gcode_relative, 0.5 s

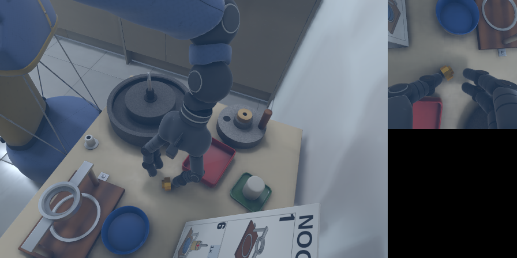R 663 -599 39, -28 -20 -94, -85 50 15, 38, tips 0 -31 177, 15 29 178, -15 30 178. Camera 679 -870 577, 7 60 -80, 100 -2 8

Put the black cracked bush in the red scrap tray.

G91 G1 X-5.4 Y1.2 Z2.6 A0.0 B0.0 C0.0 S37.5
